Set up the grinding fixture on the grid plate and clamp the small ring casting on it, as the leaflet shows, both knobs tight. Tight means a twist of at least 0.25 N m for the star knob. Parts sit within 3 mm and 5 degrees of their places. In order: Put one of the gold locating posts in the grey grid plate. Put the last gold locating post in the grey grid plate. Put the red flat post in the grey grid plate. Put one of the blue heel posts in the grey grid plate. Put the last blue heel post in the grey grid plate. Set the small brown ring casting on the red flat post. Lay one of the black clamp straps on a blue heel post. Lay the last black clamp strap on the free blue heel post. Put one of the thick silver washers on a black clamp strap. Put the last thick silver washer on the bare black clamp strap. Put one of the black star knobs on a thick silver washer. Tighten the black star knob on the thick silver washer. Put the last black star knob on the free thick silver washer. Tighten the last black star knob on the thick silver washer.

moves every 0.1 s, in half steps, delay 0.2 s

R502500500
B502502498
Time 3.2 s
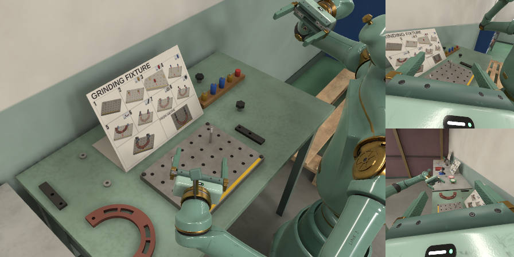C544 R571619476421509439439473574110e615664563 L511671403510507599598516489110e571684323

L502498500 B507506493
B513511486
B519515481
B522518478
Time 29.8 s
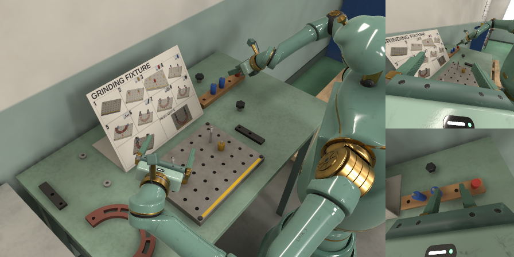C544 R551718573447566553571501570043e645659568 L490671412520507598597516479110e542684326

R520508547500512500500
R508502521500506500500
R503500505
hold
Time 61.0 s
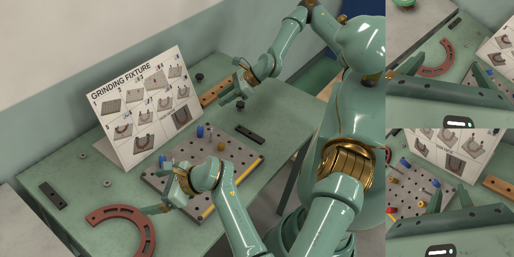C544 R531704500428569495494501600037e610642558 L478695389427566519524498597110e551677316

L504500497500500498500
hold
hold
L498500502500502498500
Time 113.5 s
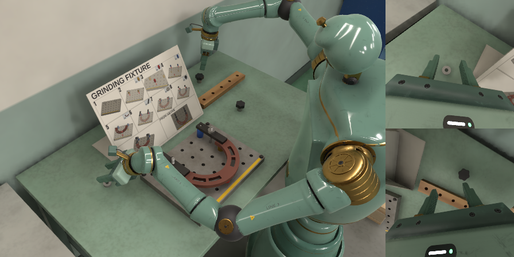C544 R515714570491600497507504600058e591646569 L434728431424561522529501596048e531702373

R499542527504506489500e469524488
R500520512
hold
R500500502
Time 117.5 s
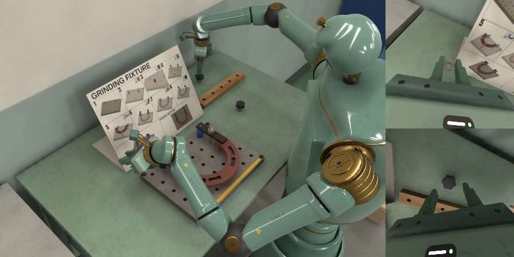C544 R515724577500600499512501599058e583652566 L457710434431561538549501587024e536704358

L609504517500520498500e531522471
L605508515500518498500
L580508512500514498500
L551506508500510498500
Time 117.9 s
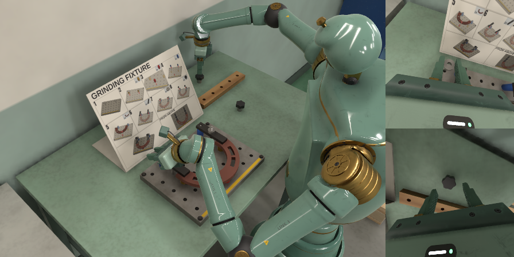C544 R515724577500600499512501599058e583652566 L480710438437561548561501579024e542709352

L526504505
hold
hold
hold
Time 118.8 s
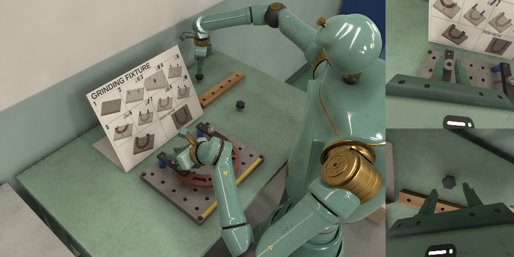C544 R515724577500600499512501599058e583652566 L489712440440562551565500576024e544710351

L502512500
hold
hold
hold
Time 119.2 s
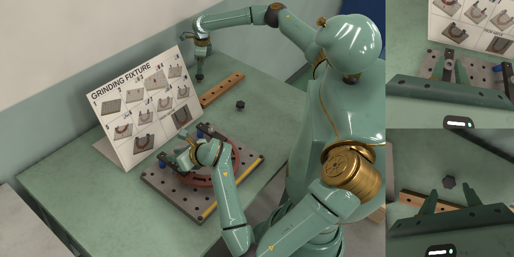C544 R515724577500600499512501599058e583652566 L489714440440562551565501576024e545711351

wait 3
L502498502
hold
hold
L502506502
L502516502
L502522502
L502520502
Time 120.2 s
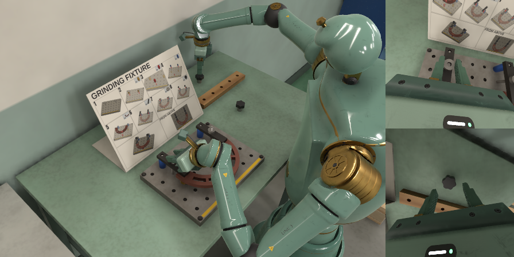C544 R515724577500600499512501599058e583652566 L489715440440562551565501576024e546711350

L502514502
L502510502
hold
hold
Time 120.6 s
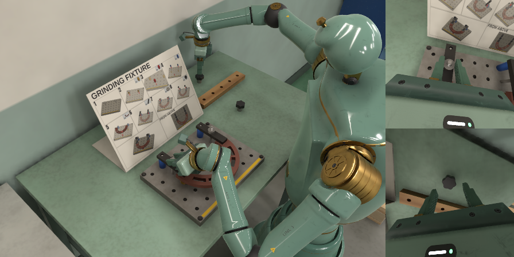C544 R515724577500600499512501599058e583652566 L489719440440562551565501576024e547712350

hold
L502502502500500500514
hold
hold
hold
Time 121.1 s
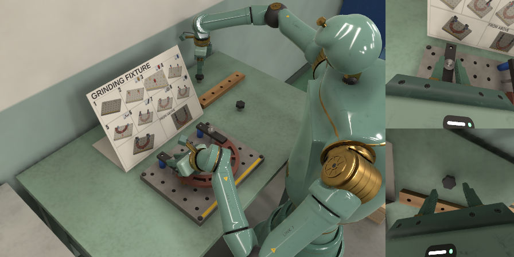C544 R515724577500600499512501599058e583652566 L489720440440562551565501576038e548713350

L500498498
hold
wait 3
R500526498 L502466500e487494509
R497552496498500502500 L502436498e474482511
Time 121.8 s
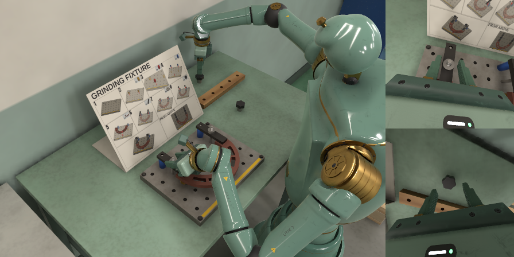C544 R515724577500600499512501599058e583652566 L489720440440562551565501576038e547712350

R498556498 L501438484498496498500e474476501
R498540500 L501454463497490496500e483476487
R500524498 L499460435497484495500e492474469
R502512498500500500460 L499464414496480493500e499470455
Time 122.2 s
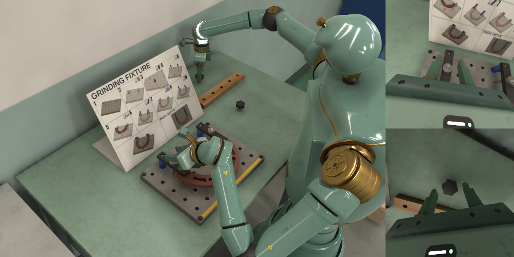C544 R514734577500600498512502599058e581656565 L489709438440563549563501577038e543708350

R502504500500500500460 L499480402494476493500
R502500500500500500460 L499498402494478493500
R502498500500500500490 L499508423495484495500
R500498500500500500490 L500508451497488496500
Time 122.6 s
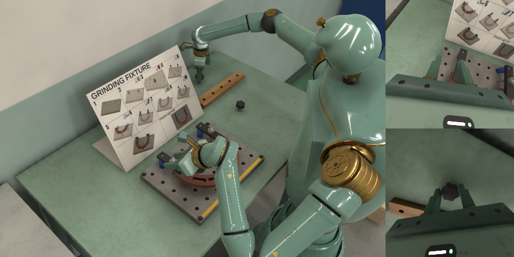C544 R514736577500600498512502599035e581657565 L489703419436567538551500586038e545702338

R500500502500500500490 L500504478
hold
R502498500
hold
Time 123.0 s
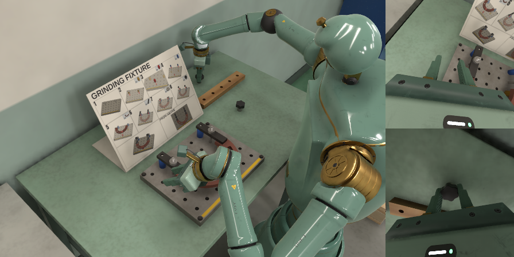C544 R514736577500600498512502599035e581657565 L489705410435569532545501589038e548700333

hold
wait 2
R500480500
R500460498500498500500
R502446491500492500500
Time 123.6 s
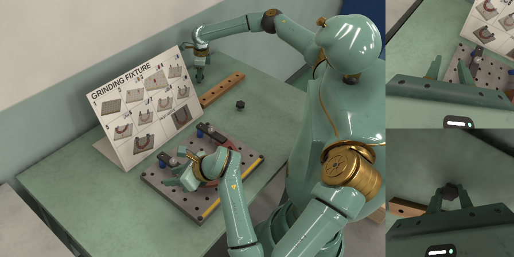C544 R514735577500600499512501599035e581657565 L489705410435569532545501589038e548700333

R507438484500484500500
R510418478500474500500
R512402469500468500500e522458508
R513394463500464498500e523452503
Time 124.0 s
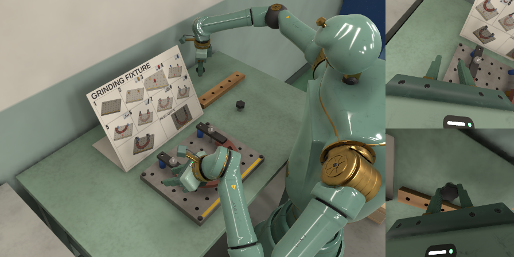C544 R515721574499600499500501600035e586651567 L489705410435569532545501589038e548700333

R514396458500462498500 L502500498
R518410449500462498500
R523426434500462498500
R528450417500462498500
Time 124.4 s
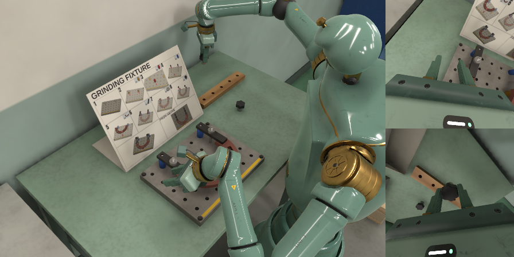C544 R518700565499600499473500596035e591643568 L489705410435569532545501589038e548700333

R531472404500462498500
R534488395498462498500e506486499
R535496391498462498500e499486496
R531500390500462498500e486484491
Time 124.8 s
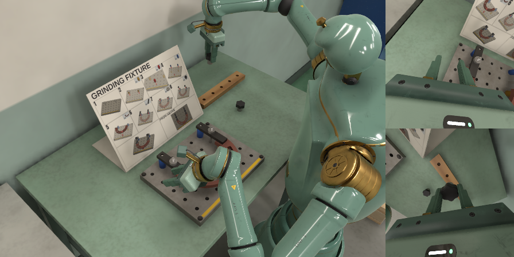C544 R525693546500600500447500585035e593639568 L489705410435569532545501589038e548700333

R522500387500464498500
R508500386498464498500
R497502384498462500500
R489510386498462500500
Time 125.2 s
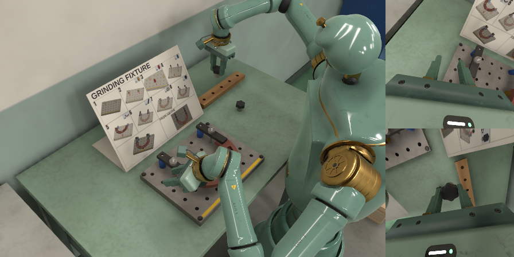C544 R529693523500600500427500568035e587636565 L489705410435569532545501589038e548700333

R485520387498462500500e425492450
R484532389498464500500e424500446
R484540391498464500500e423510440
R484544393498464500500
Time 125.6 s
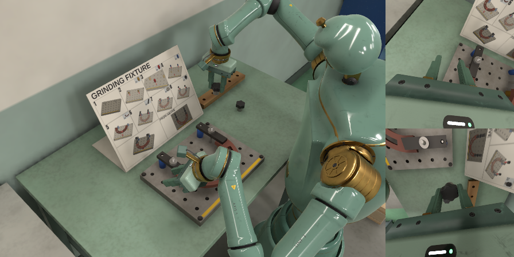C544 R527697499500600500411500545035e572634554 L489705410435569532545501589038e548701333

R486544399498464500500
R488534423498472500500
R494520450498482500500
R497510476
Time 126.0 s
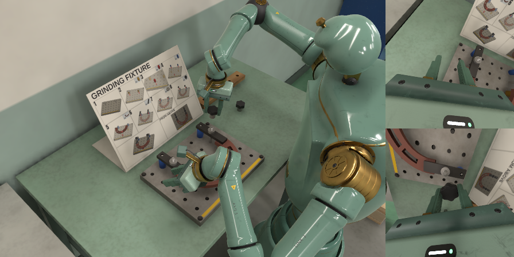C544 R523706479501600500403501522035e558639541 L489705410435569532545501589038e548701333

hold
R502500498
hold
hold
hold
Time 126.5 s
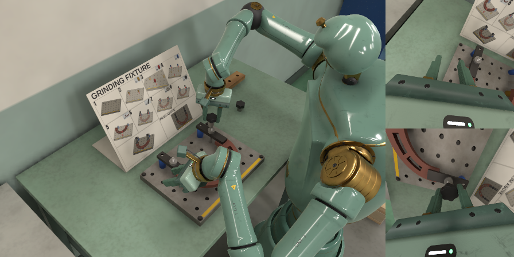C544 R523707476501600499402501519035e556640539 L489705410435569532545501589038e548701333

R504504497
R505510495
R504510497
R502506500
R502508500
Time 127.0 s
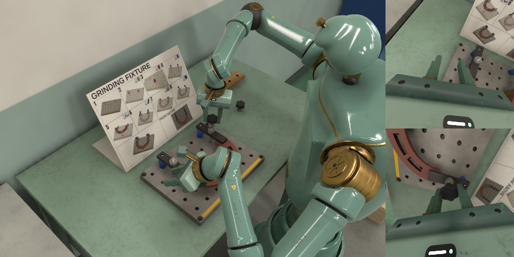C544 R524708476501600499402501519035e555641539 L489705410435569532545501589038e548701333

R502512500
R500514500
R500518500
R500518500500500500500
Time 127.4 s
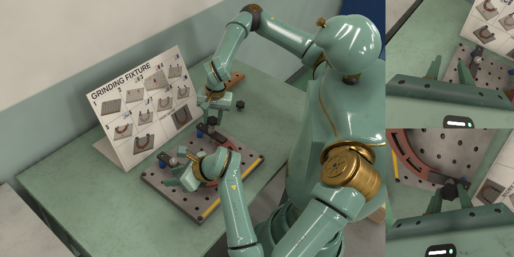C544 R524710476500600500402500519035e555642539 L489705410435569532545501589038e548701333

hold
hold
hold
R500504500
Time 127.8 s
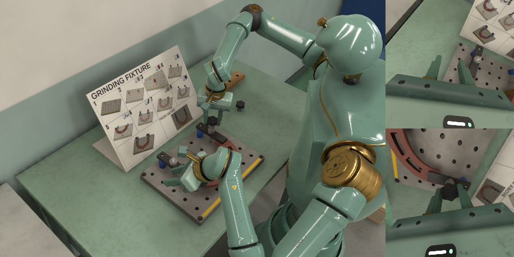C544 R524710476500600500402500519035e555642539 L489705410435569532545501589038e548701333

R500490500
R500488500
R502490500
hold
hold
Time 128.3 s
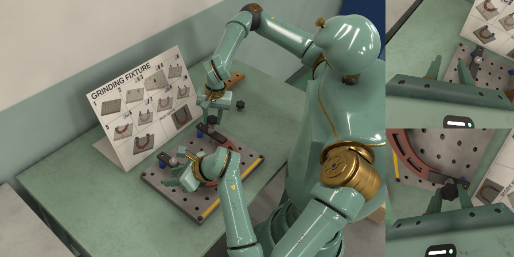C544 R524708476500600500402500519035e555641539 L489705410435569532545501589038e548701333

R500502500
R502506500498500500500
R502510500
R500510502
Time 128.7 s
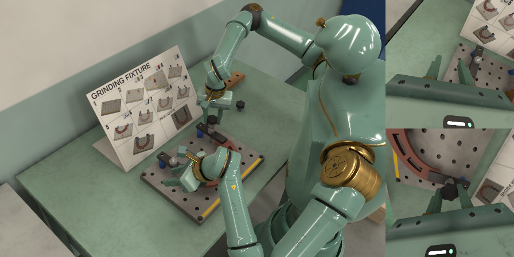C544 R524709475500600499402500519035e555641539 L489705410435569532545501589038e548701333

R500508502
hold
hold
R500496500
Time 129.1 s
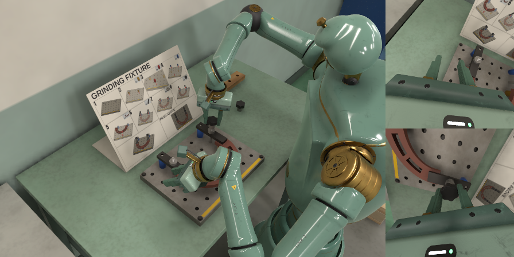C544 R524710476500600499402500519035e555642540 L489705410435569532545501589038e548701333

R500488500e502488498
R502488500e504486501
hold
R502498500
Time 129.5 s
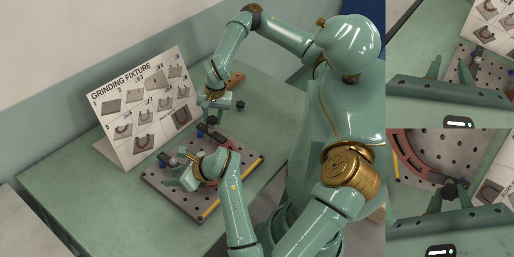C544 R524708476500600499402500519035e556640539 L489705410435569532545501589038e548700333

hold
hold
R500502500 L502498500
R500506500
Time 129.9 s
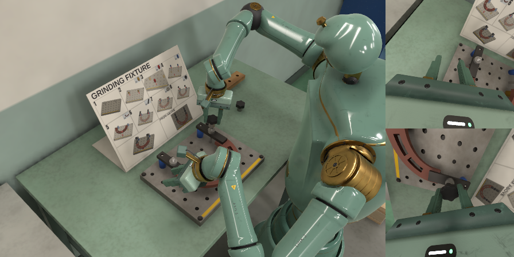C544 R524708476500600499402500519035e556640539 L489705410435569532545501589038e548700333

R500508500
R498506500
hold
R502500498
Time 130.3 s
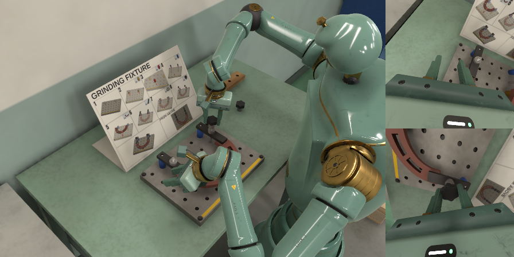C544 R523710476500600499402500519035e555641539 L489705410435569532545501589038e548700333

hold
R504500497
R504500499
R504500501
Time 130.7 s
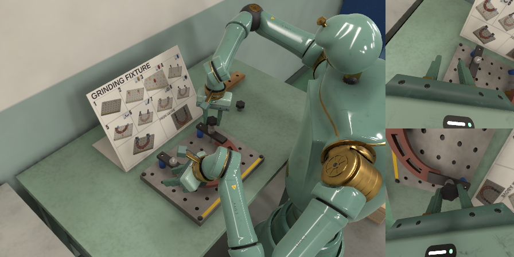C544 R523710475500600499402500519035e555641539 L489705410435569532545501589038e548700333

R503500504
R501500506
hold
R498500502
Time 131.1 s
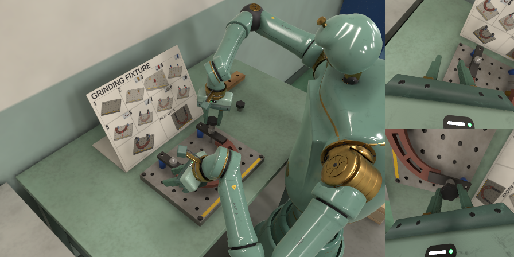C544 R524710476500600499402500519035e556642540 L489705410435569532545501589038e548700333

R496498499
R495498497
R497500496
R501500494
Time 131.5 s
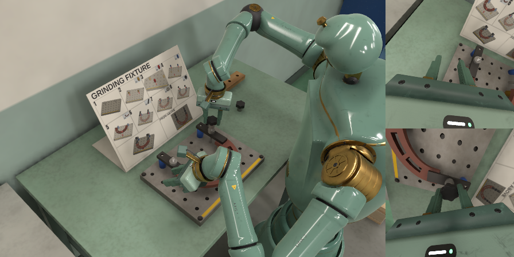C544 R523710476500600499402501519035e555642539 L489705410435569532545501589038e548700333

R503500495
R505500497
R506500499
R507500503
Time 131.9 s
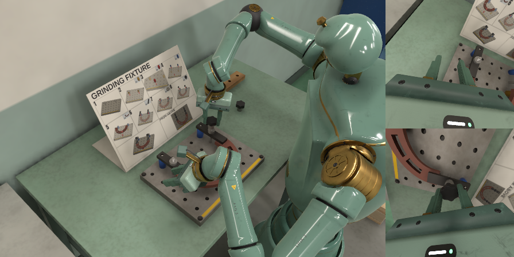C544 R523710475500600499402500519035e555641539 L489705410435569532545501589038e548700333

R503500504
R498500502
R496500503
hold
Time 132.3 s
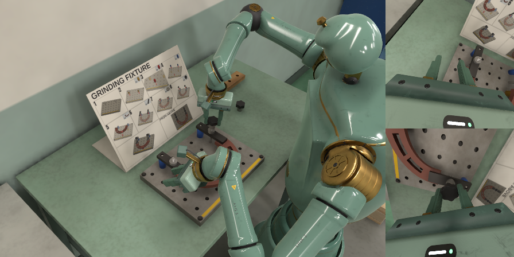C544 R524710475500600499402500519035e555642539 L489705410435569532545501589038e548700333

R500500500
hold
hold
R500504500
R500506500
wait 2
